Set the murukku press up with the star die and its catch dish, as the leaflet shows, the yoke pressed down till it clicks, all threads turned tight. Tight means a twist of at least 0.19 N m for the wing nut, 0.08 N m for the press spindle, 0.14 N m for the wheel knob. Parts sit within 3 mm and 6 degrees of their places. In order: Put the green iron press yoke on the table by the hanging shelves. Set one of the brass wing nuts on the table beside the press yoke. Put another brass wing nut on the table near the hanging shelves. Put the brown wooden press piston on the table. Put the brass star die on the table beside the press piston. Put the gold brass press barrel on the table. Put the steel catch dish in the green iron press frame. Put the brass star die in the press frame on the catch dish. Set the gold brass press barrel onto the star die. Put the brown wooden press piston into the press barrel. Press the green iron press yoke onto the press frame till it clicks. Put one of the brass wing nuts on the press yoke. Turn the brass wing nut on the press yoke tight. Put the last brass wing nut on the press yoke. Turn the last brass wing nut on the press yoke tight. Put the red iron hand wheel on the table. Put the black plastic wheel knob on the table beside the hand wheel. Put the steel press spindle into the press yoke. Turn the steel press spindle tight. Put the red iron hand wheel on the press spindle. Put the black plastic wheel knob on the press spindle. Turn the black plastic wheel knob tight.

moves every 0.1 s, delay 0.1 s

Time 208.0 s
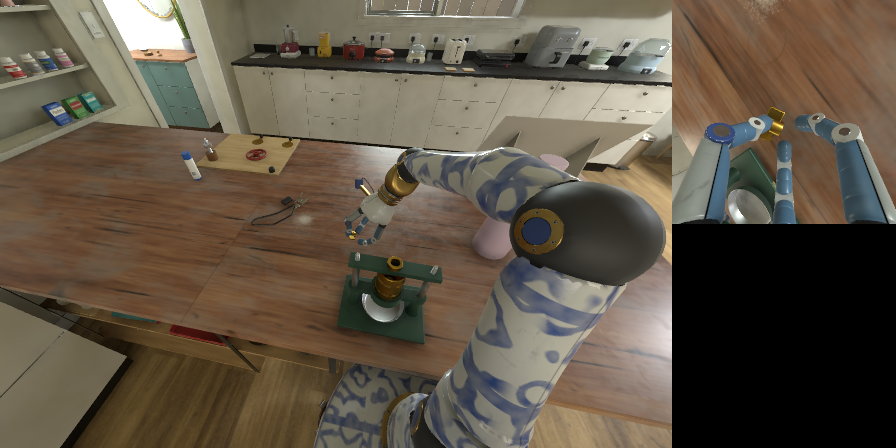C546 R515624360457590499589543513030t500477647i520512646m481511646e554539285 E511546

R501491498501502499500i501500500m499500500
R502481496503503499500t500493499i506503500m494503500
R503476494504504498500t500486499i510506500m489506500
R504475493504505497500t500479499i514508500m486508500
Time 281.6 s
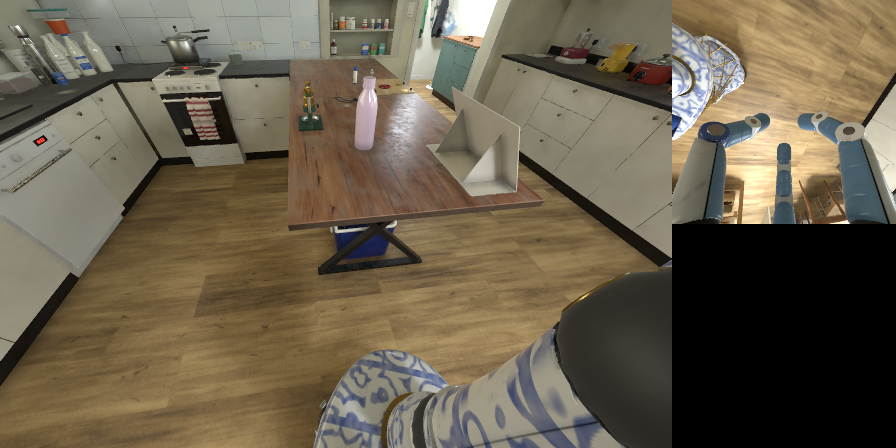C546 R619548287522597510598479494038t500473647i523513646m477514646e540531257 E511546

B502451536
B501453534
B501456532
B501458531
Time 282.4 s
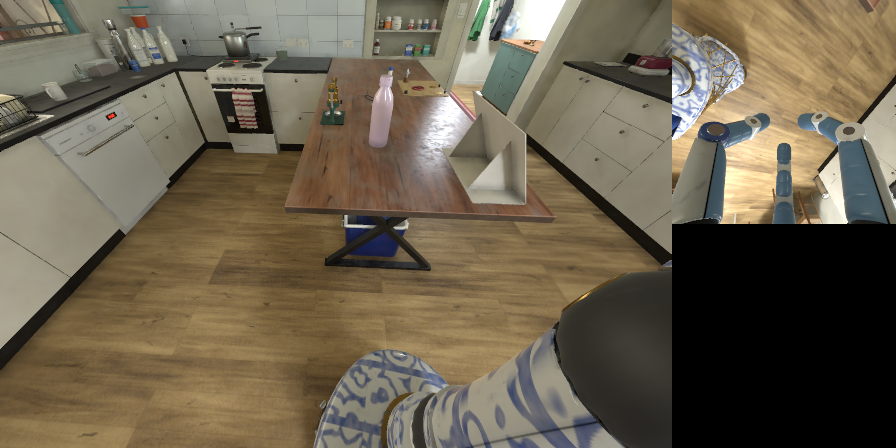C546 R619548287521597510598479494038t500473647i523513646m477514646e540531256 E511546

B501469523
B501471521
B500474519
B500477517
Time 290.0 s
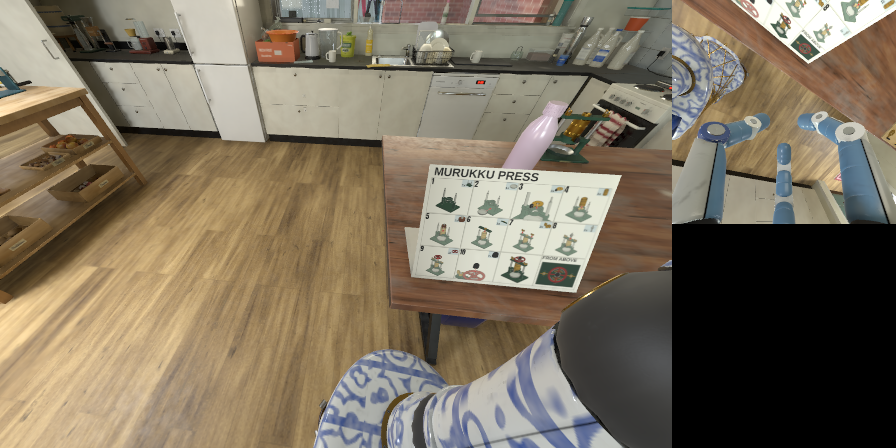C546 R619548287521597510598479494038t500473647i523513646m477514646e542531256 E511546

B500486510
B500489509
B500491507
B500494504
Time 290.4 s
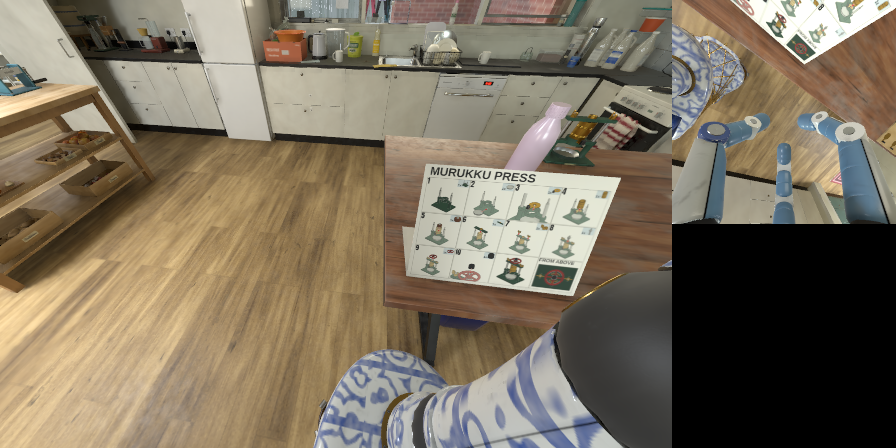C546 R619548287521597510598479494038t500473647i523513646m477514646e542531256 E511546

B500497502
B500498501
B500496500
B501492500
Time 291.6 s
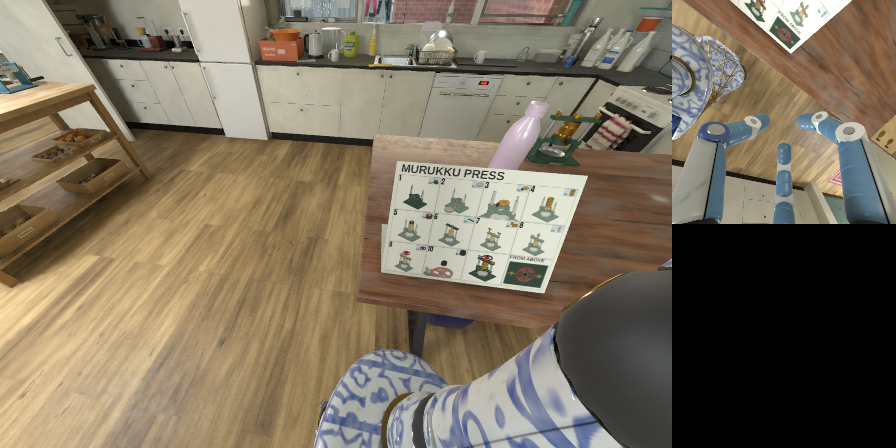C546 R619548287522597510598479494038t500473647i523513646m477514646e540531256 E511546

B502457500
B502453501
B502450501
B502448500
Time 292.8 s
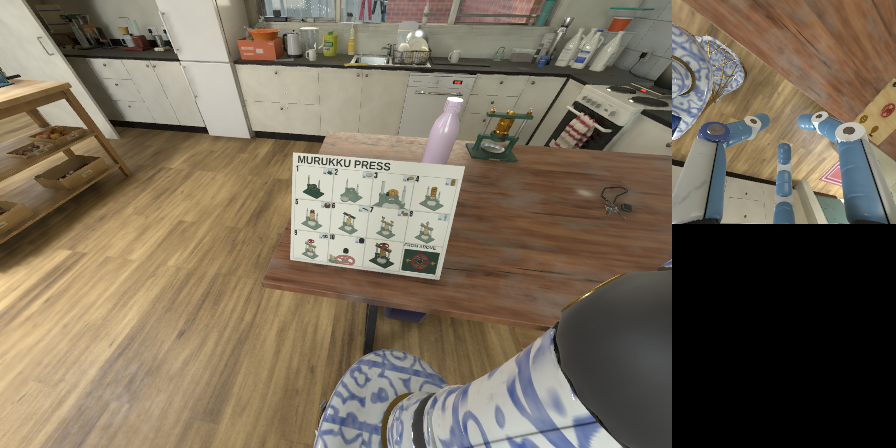C546 R619548287521597510598479494038t500473647i523513646m477514646e539531257 E511546

B503435501
B502436501
B502435501
B502436501
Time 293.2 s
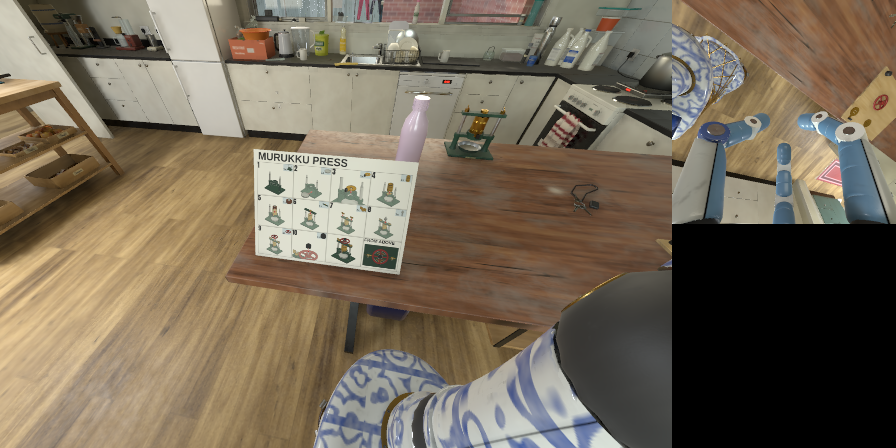C546 R619548287522597510598479494038t500473647i523513646m477514646e539531257 E511546

B503437501
B503439500
B502440500
B502442501
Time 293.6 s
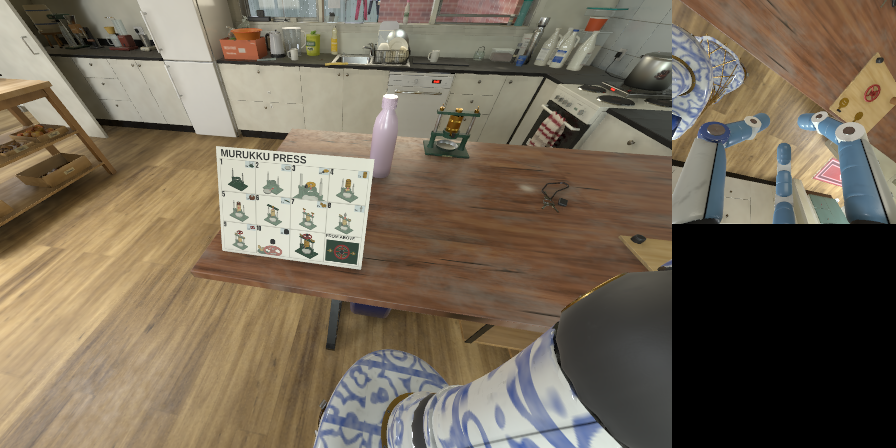C546 R619548287521597510598479494038t500473647i523513646m477514646e542531256 E511546

B502443501
B502446500
B502448500
B502451501
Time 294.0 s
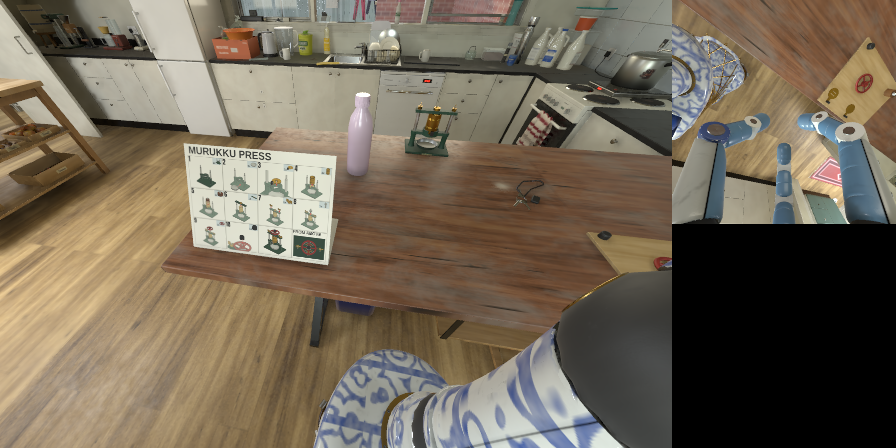C546 R619548287521597510598479494038t500473647i523513646m477514646e539531256 E511546

B502455501
B501458501
B501460500
B501464500
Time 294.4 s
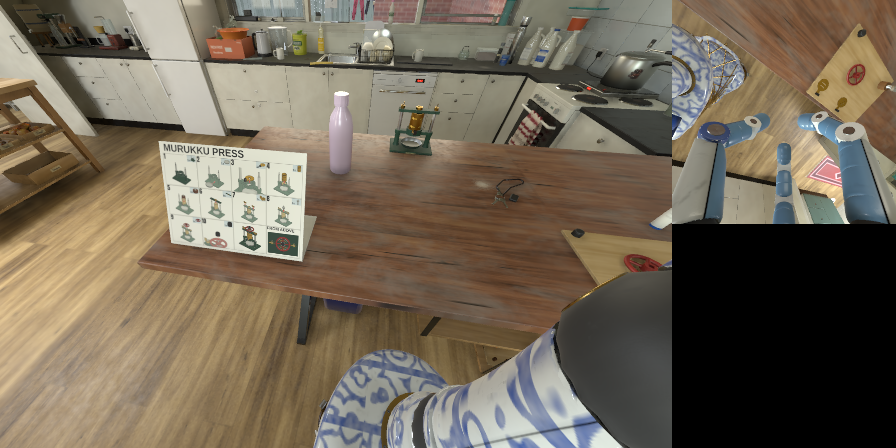C546 R619548287521597510598479494038t500473647i523513646m477514646e540531256 E511546

B502468500
B501472500
B501475500
B501479501
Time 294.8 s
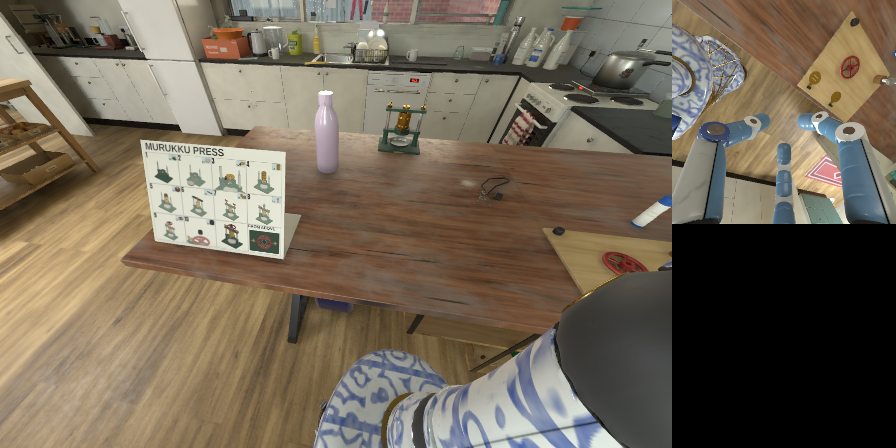C546 R619548287521597510598479494038t500473647i523513646m477514646e540531256 E511546

B501484501
B500488500
B500492500
hold
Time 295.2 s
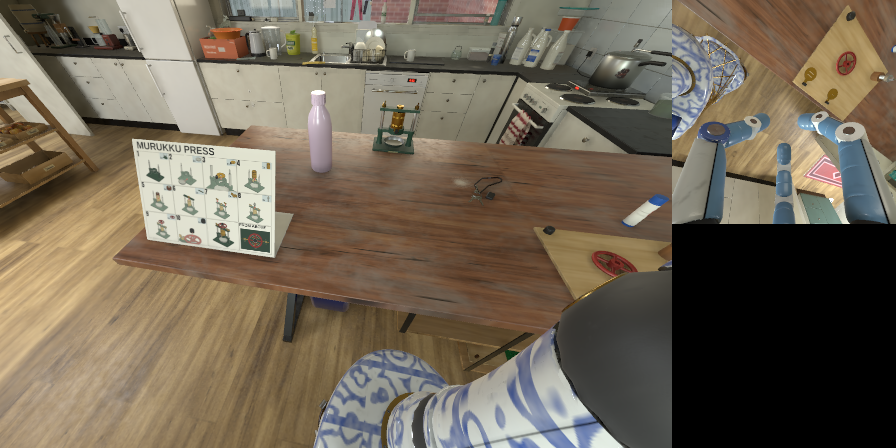C546 R619548287521597510598479494038t500473647i523513646m477514646e541531256 E511546

hold
hold
hold
hold
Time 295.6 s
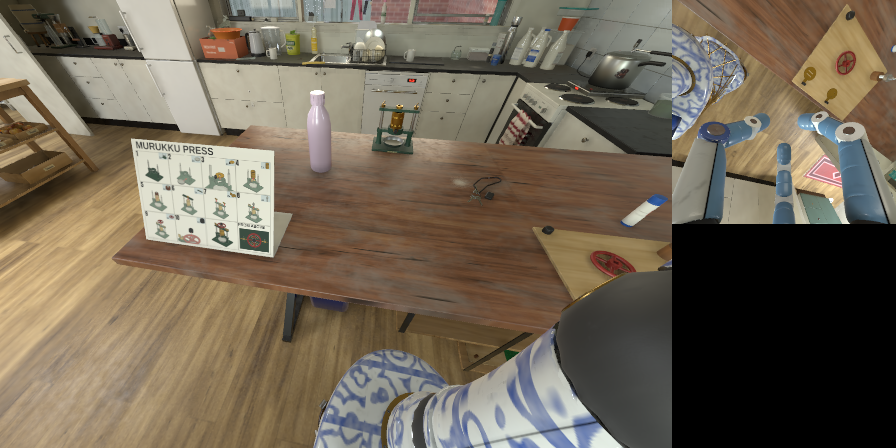C546 R619548287521597510598479494038t500473647i523513646m477514646e542531256 E511546

hold
B502499500
B510496501
B521492502
B531489502
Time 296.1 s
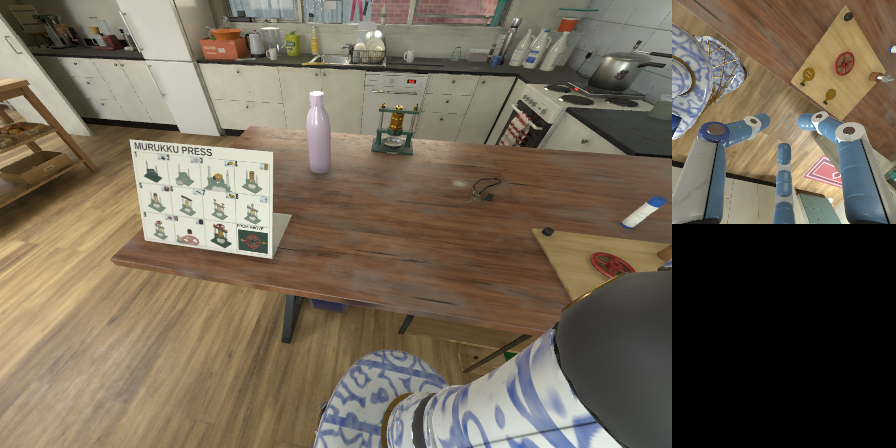C546 R619548287522597510598479494038t500473647i523513646m477514646e541531256 E511546

B538486502
B541485503
B540485503
B536486502
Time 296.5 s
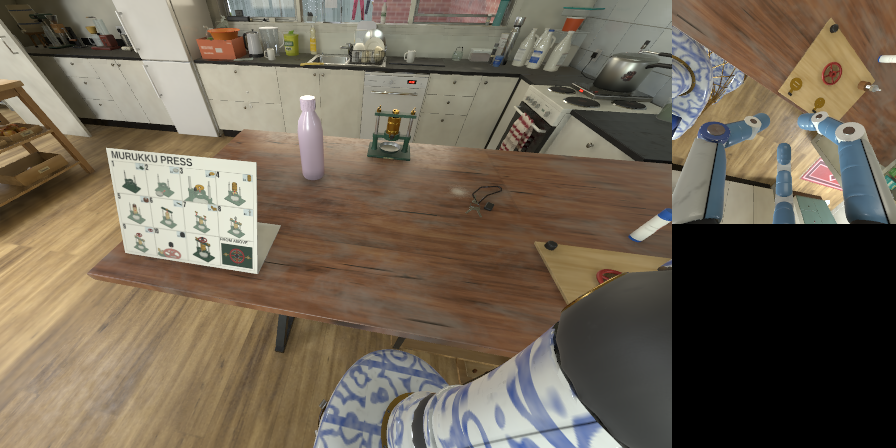C546 R619548287521597510598479494038t500473647i523513646m477514646e541531254 E511546

B528489502
B517494501
hold
hold
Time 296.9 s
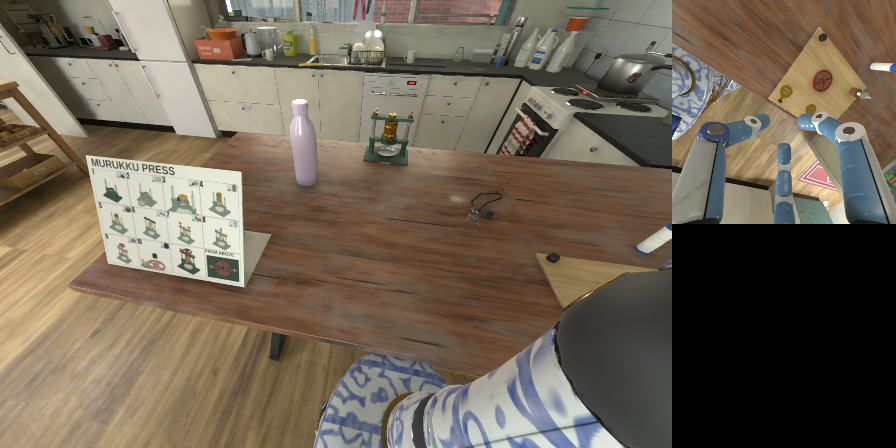C546 R619548287521597510598479494038t500473647i523513646m477514646e542531256 E511546

hold
hold
hold
hold
E494500
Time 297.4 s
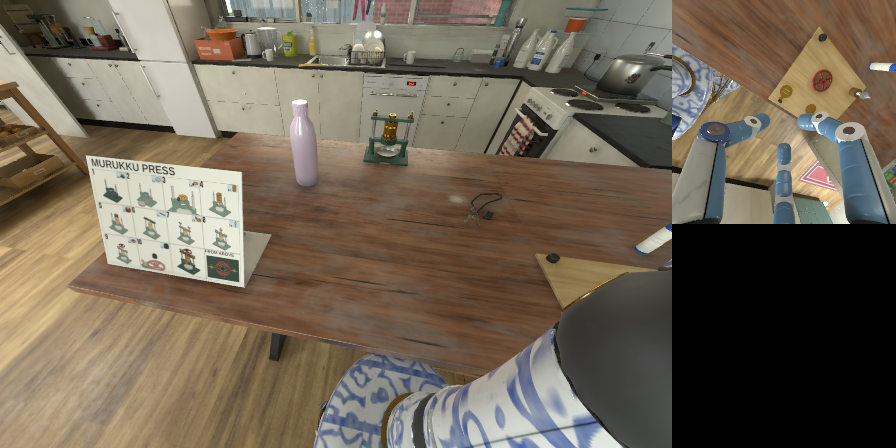C546 R619548287521597510598479494038t500473647i523513646m477514646e542531256 E511546

E475500
E445500
E411500
E381500
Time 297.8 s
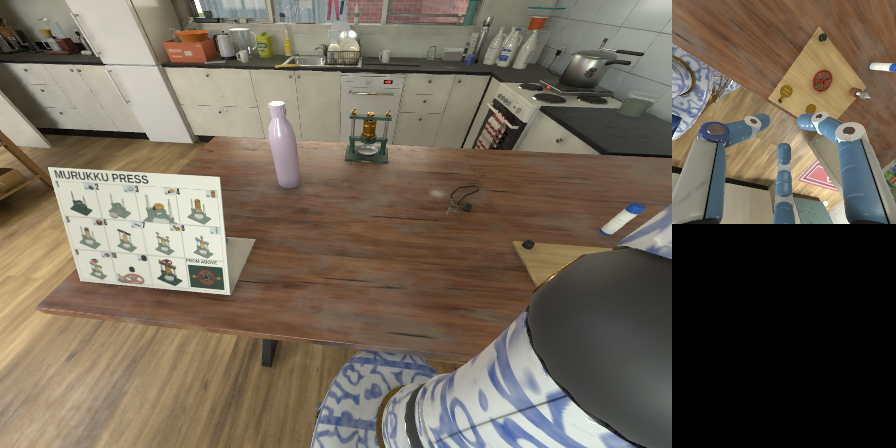C546 R611548301520597513598479506038t500473647i523513646m477514646e538531261 E504546

E360500
E349500
E351500
E365500
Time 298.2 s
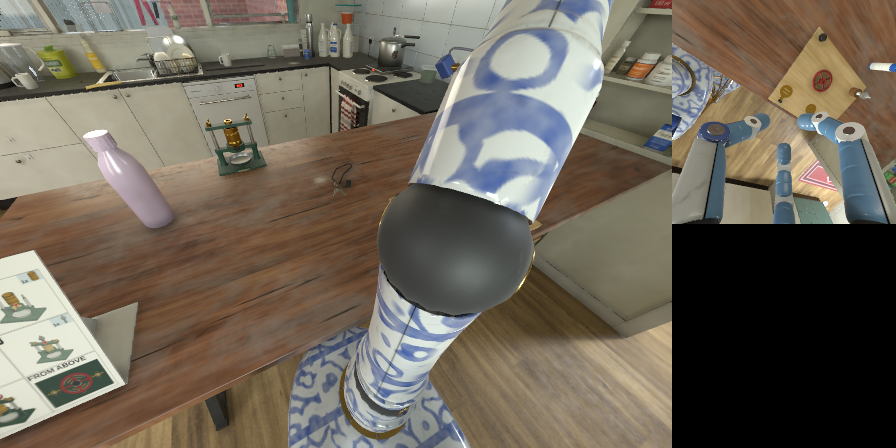C546 R543548355508597522574479564038t500473647i523513646m477514646e511531279 E466546

E390500
E423501
hold
hold
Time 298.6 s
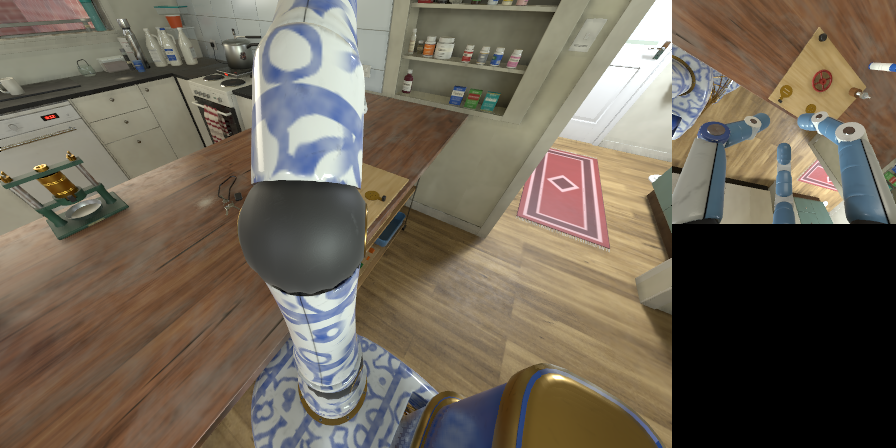C546 R494548362499597524545479587038t500473647i523513646m477514646e492531279 E445546

hold
hold
hold
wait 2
R499507515
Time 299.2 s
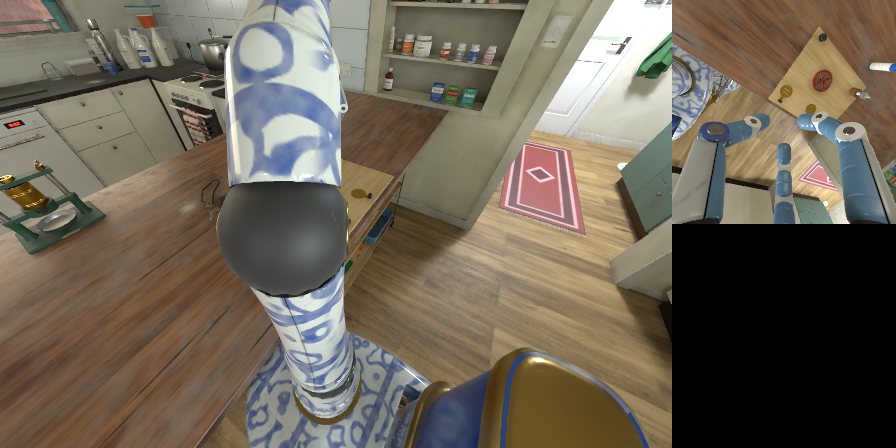C546 R489548362499597524541479589038t500473647i523513646m477514646e490531279 E442546

R498515532
R497526546501500500500
R497534551502499500500
R497540551504499500500
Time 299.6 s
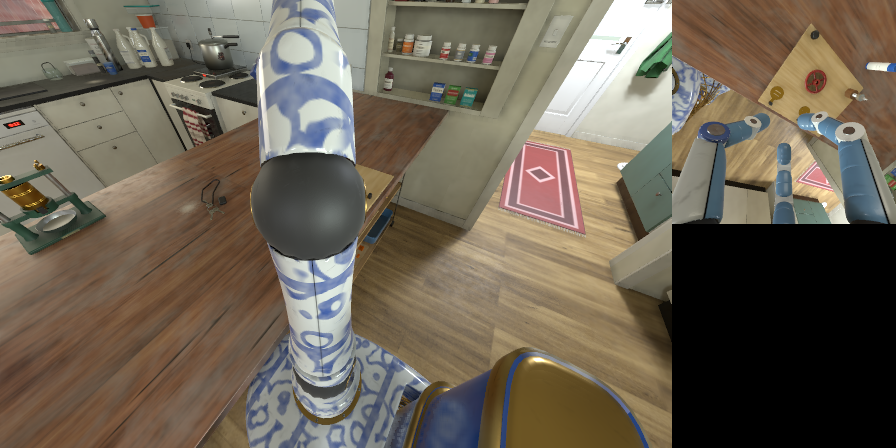C546 R488555376499597524541479589038t500473647i523513646m477514646e493532287 E442546

R497544551506499500500
R497547548505499500500
R497548546504499500500
R497551545
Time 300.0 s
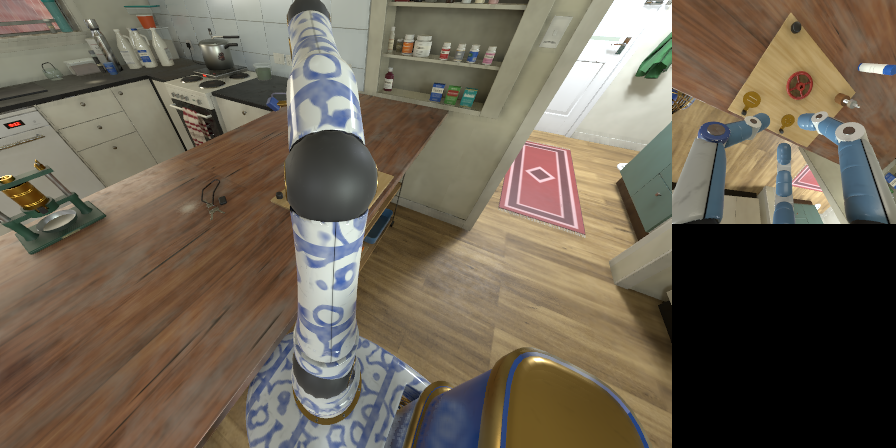C546 R487574397499596528540474588038t500473647i523513646m477514646e497534299 E442546

R497552543501499500500
R498554541497498499500e510521545
R498555539493498499500
R499556533492499499500
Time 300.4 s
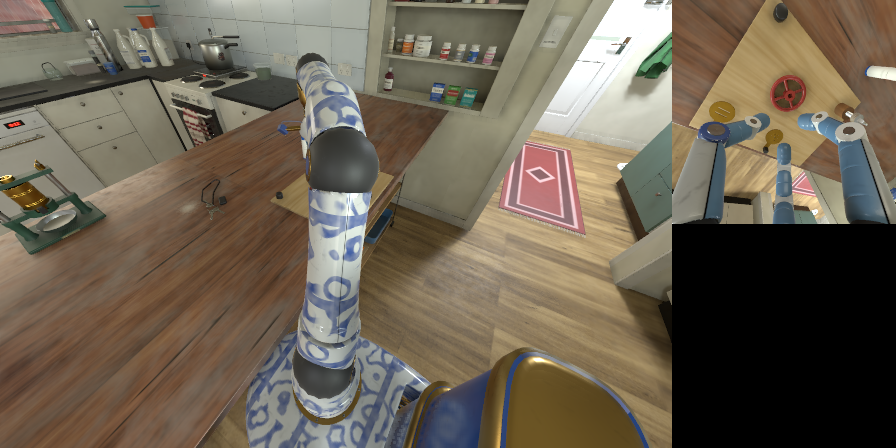C546 R486596414499597525537477590038t500473647i523513646m477514646e500540315 E442546

R498555526493499499500
R499547516496500500500
R500536508499500500500
R501519502
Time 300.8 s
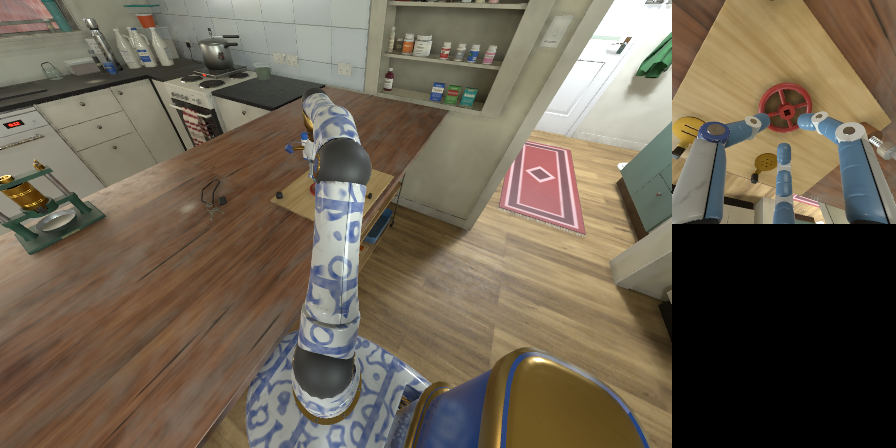C546 R485617423499599516537485592038t500473647i523513646m477514646e501552332 E442546

R500506500
hold
R500500500
hold
hold
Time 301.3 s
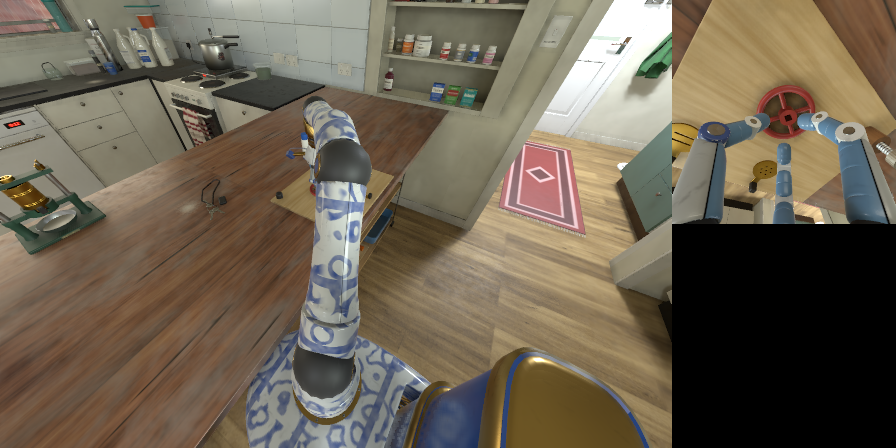C546 R485620423499599517536484592038t500473647i523513646m477514646e501553333 E442546

hold
R502509505
R503518510
R503521510
R502518505
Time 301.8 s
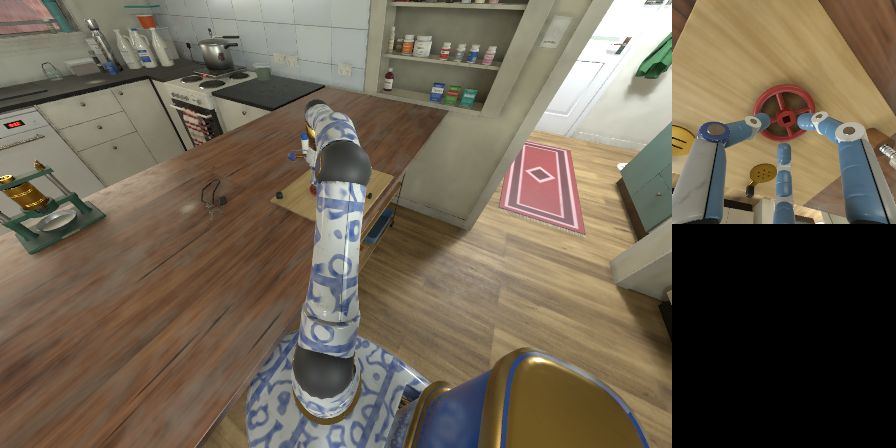C546 R486624425499599517536485592038t500473647i523513646m477514646e501555335 E442546

R501516501
R501514501t500503500i499499500m502499500
R500509500t500505500i497498500m504498500
R500503500t500505500
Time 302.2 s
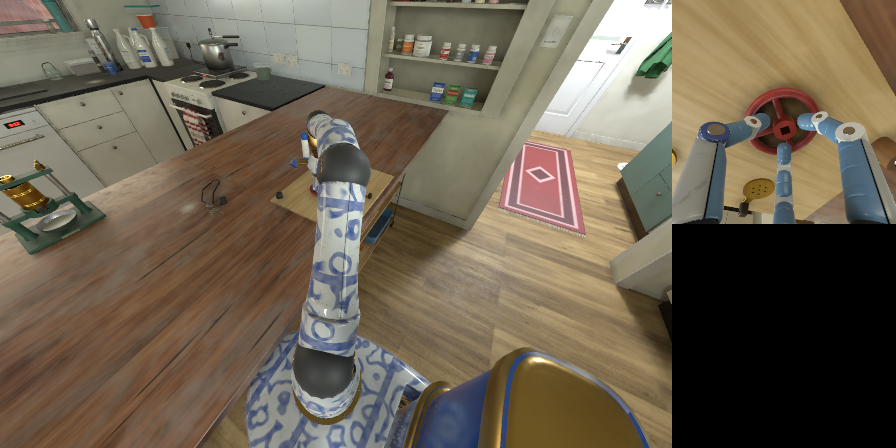C546 R486631427499599517536485592037t500474647i523513646m477514646e502557337 E442546

Rt500505500i497498500m504498500
Rt500505500i497498500m504498500
Rt500505500i497498500m505498500
Rt500505500i496498500m505498500
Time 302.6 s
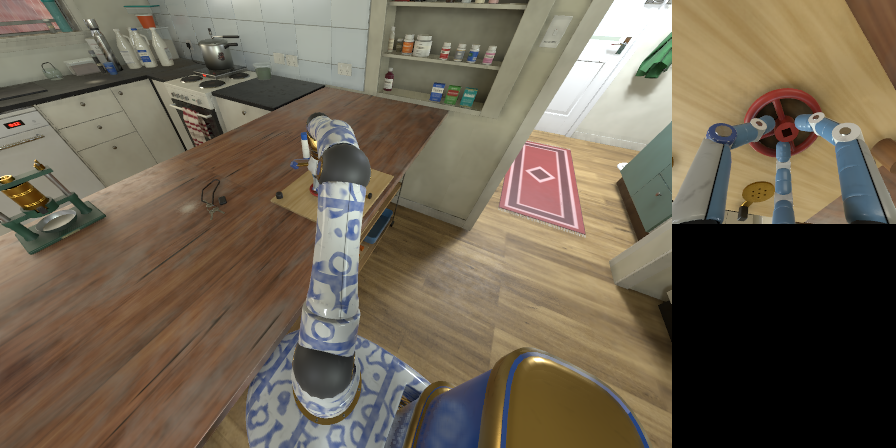C546 R486632427499599517536484592028t500480647i520511646m480510647e502557337 E442546

Rt500500499i500501500m506498500
Rt500499500m506498500
Rt500505498i495497498m506498497
Rt500512495i486492494m514494492
Rt500518492i478488489m521490487
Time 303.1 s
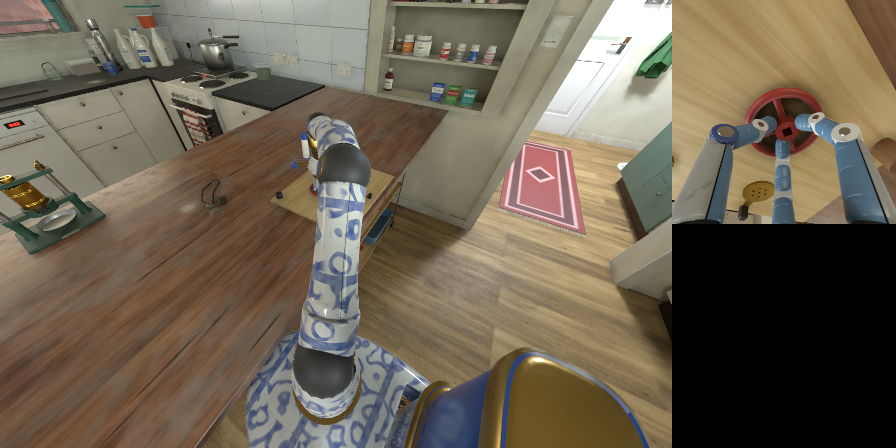C546 R486632427499599517536484592023t500483646i520511647m483508647e502557337 E442546

R500499500t500515493i480489490m520490489
R500493500t500512495i484491492m516492491
R500484500t500511495m516493491e502499499
R500477500t500512494i483490491m517493490
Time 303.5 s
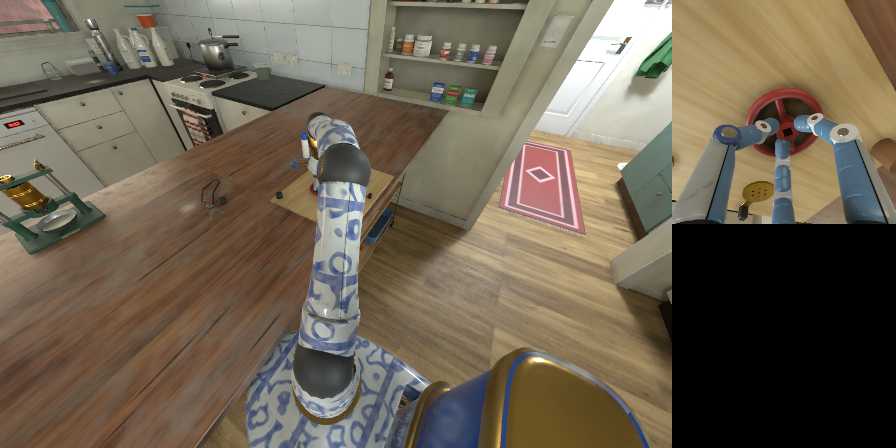C546 R486631427499599517536484592021t500485646i519511646m484507647e502557337 E442546

R501476500t500511495i484490492m516493492
R499476500
R499478499t500513493i481489490m518493490
R500486499t500515492i479488488m520492488
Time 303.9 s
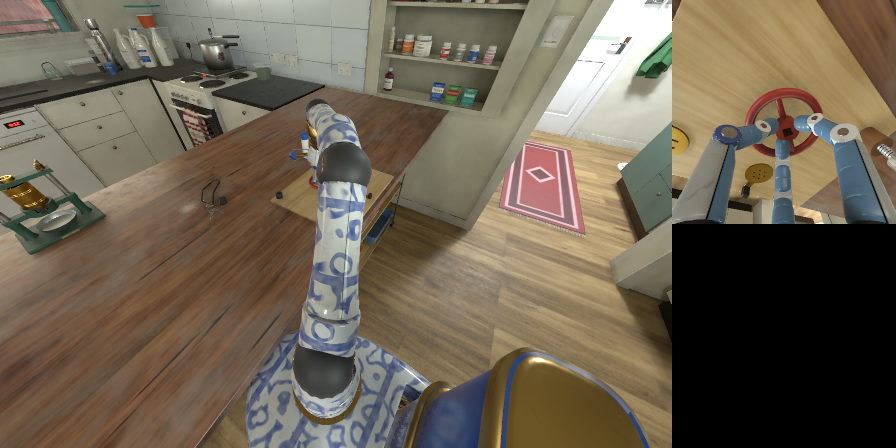C546 R486622427499599517536484592021t500484646i519511646m484507646e502556336 E442546

Rt500516491i477487487m522490487
Rt500516492
Rm522491487
R499497500
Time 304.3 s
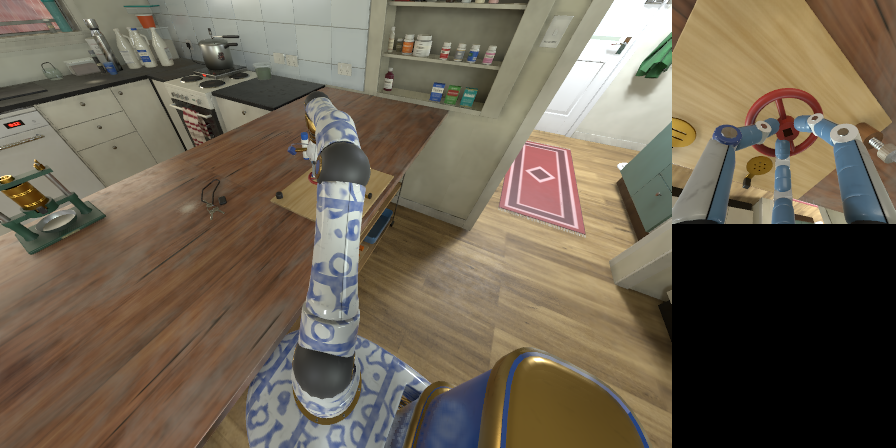C546 R486619427499599517536484592020t500485646i519511646m484507646e501555336 E442546

R494489498
R487480494500499500500
R472476487500497500500
R457479481501494500500
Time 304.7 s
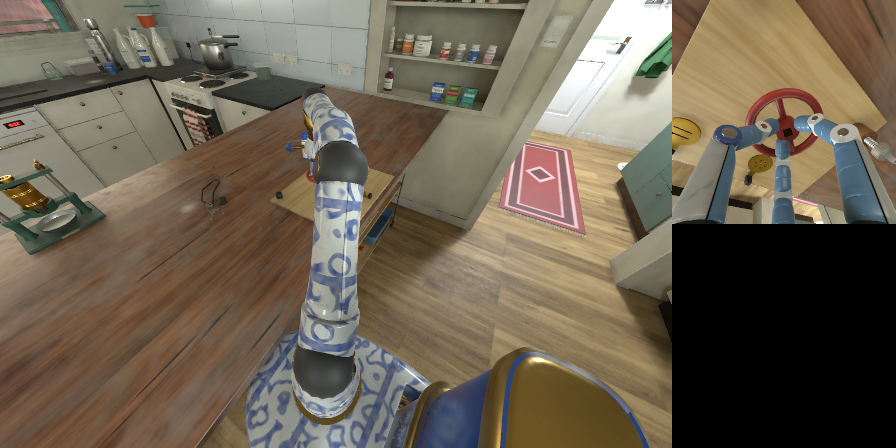C546 R484615426499599517536484592020t500485646i519511646m484507646e500554335 E442546

R447484476502491500500
R444488472504489501500
R442492469505488502500m523492488e491481475
R443495467506487503500e493483475
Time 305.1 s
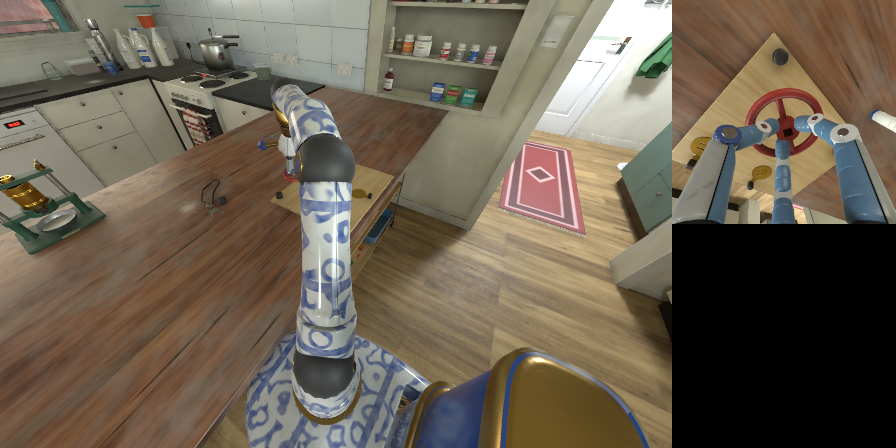C546 R460608415496598521523480595020t500485646i518511646m484507646e493546325 E442546

R445497467506486503500
R444498465506485503500
R445499464505485503500
R446500464505484503500
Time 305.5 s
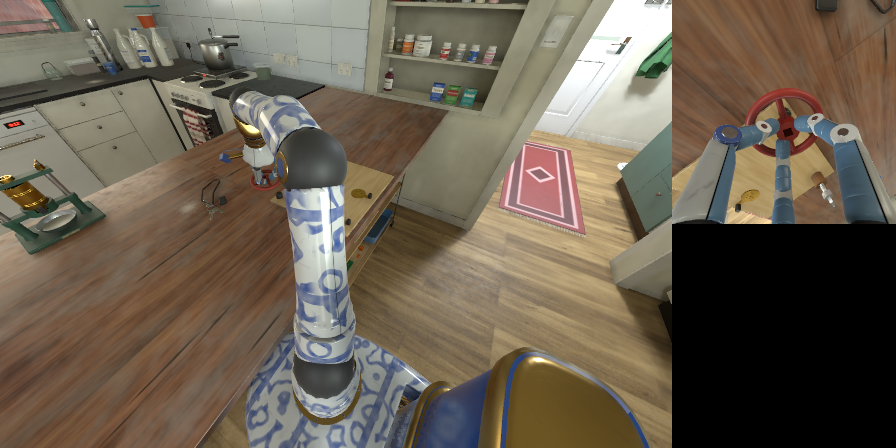C546 R440607403489596527507473596020t500486646i519511646m484508647e490541317 E442546

R447500464503483502500
R447501462502483500500m522493488
R448502462501483500500e489501500
R449502460501482500500e489502503
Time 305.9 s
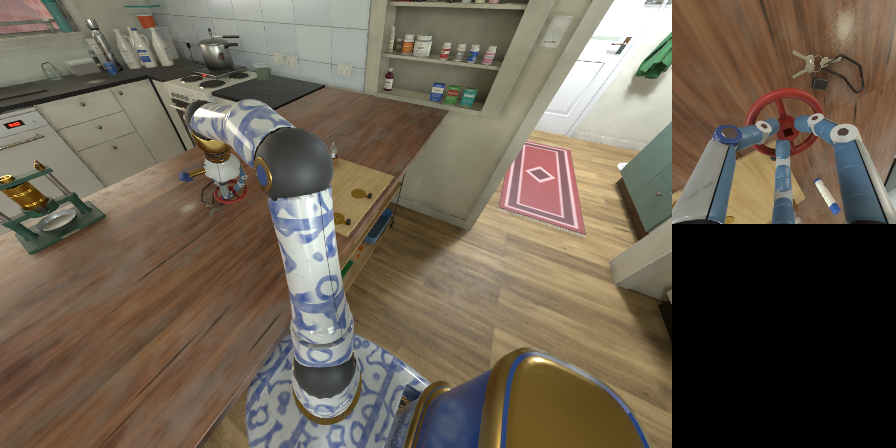C546 R416607388480594529484468593020t500486646i519511646m484508647e485539312 E442546

R450503460500482500500
R450504459500483500500
R451504458501483499500
R452504458500483499500
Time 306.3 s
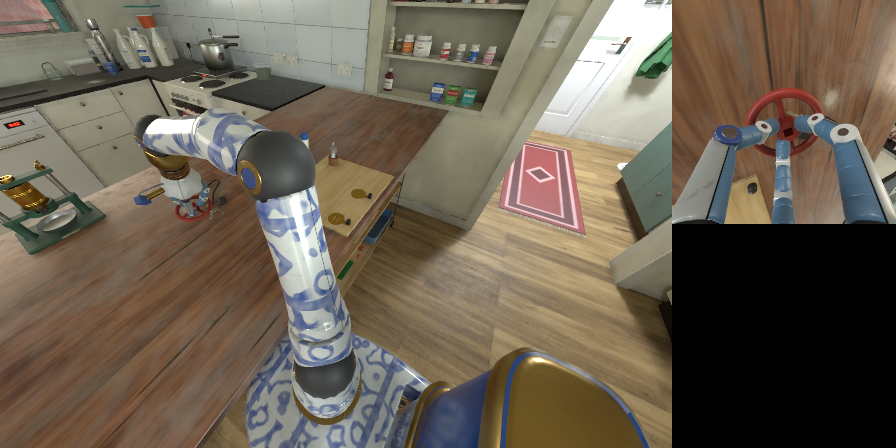C546 R392609369474594523458467585020t500486646i519511646m484508647e477541313 E442546

R452505457498483498500
R453506456497484497500
R454506455497484496500i477487486m523494488e464520511
R454507454496485495500
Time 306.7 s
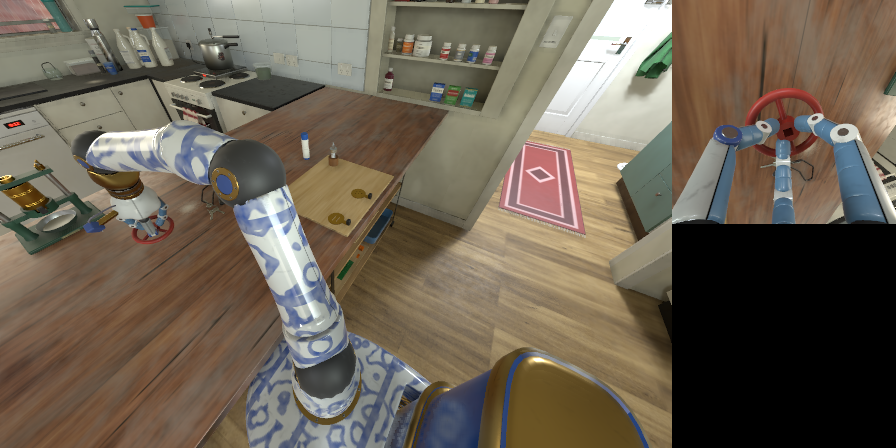C546 R372612351474595515438472573020t500486646i519511646m484508647e464547317 E442546

R455509455495486495500
R456510453496486495500
R458512452497487496500
R459515452497489497500
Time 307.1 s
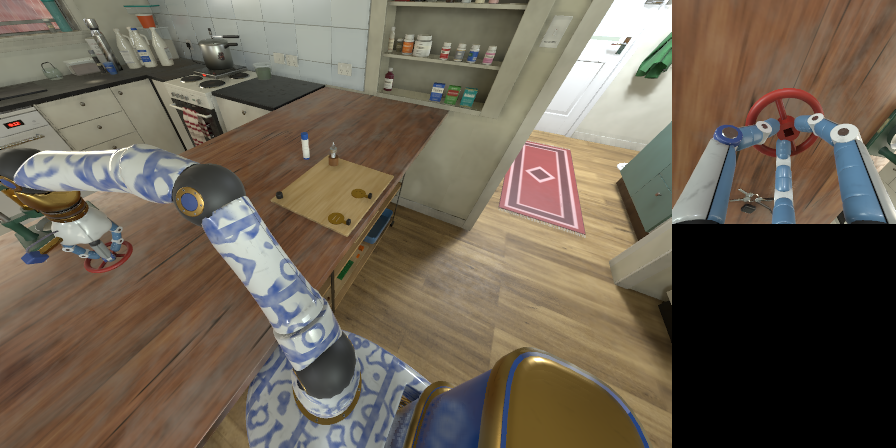C546 R355615334479598505424481562020t500486646i519512646m484508647e449556317 E442546

R463519455498492499500
R467523459500495500500
R478525471
R487523482500499501500
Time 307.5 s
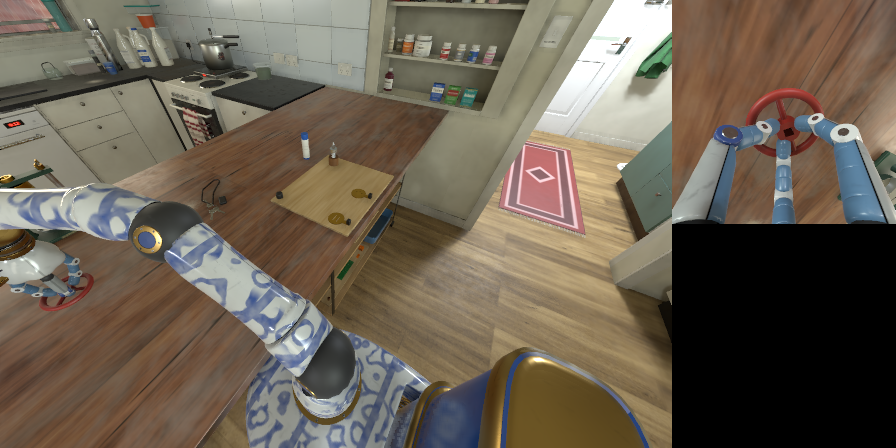C546 R340624314483598500416485552020t500486646i519512646m484508647e431568309 E442546

R495514493e497506503
hold
R501499501i476487485m522494488
hold
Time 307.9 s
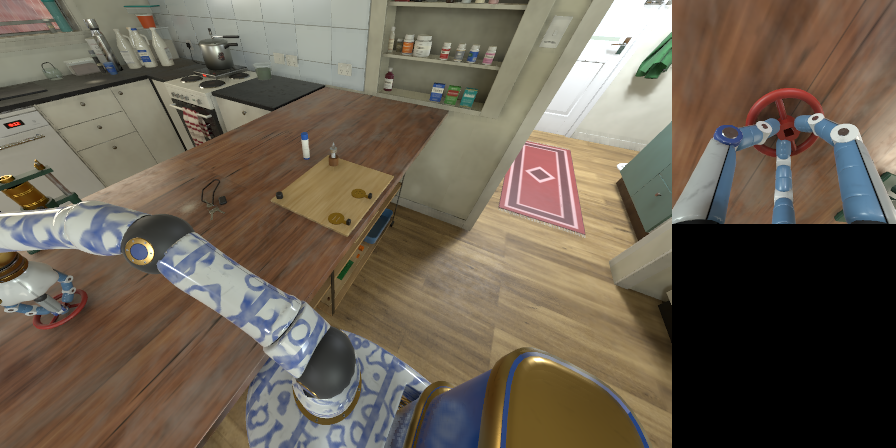C546 R336630310482598500416485551020t500486646i519512646m484508647e429571308 E442546

R500499500
hold
hold
hold
R501505500i475487486m523495489
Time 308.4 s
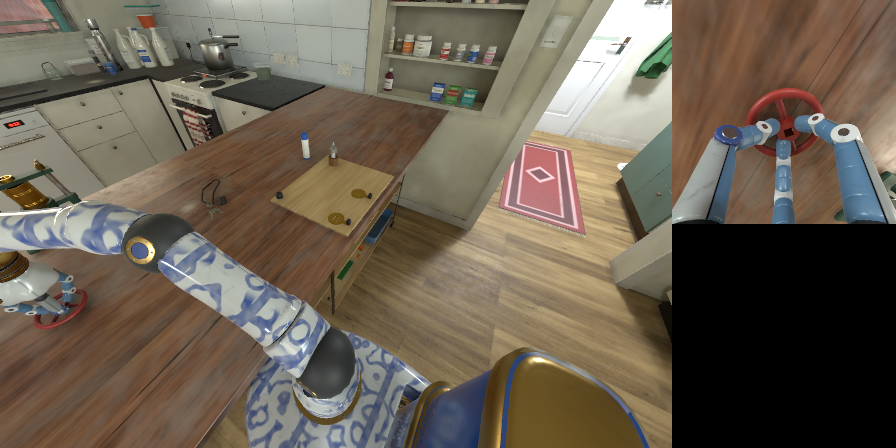C546 R336630310482598500416484551020t500486646i519512646m484509647e429571308 E442546

R501510499
R500510500
R500507500501500500500
hold
